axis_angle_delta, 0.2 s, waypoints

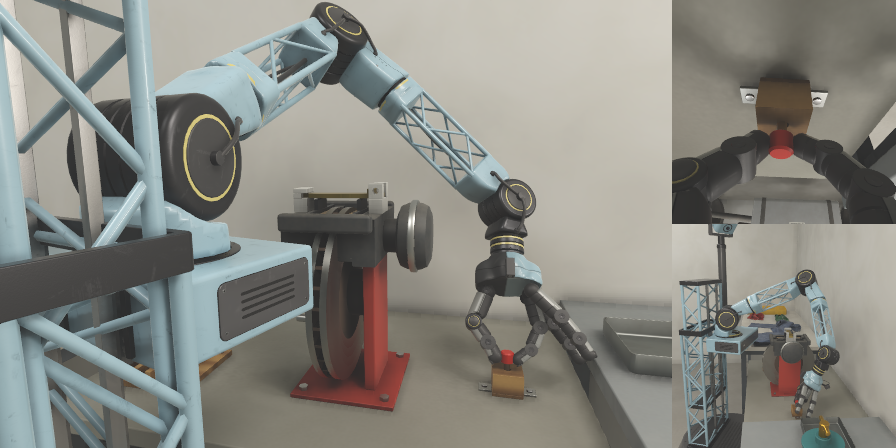R 526 -270 70, -47 -16 -87, 30 -95 1, 15, tips 0 -23 175, 30 116 164, 0 15 178, -30 117 163. Base. Camera -250 -440 414, 82 55 -15, 56 -83 -2

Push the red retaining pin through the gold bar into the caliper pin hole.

position: 0.0 0.0 0.7; gripper: 0.0; thumb: 0.0 2.0 -0.8; index: 0.0 -0.8 0.5; middle: 0.0 -3.5 -1.8; ring: 0.0 -0.8 0.5
base: 0.0 0.0 0.0
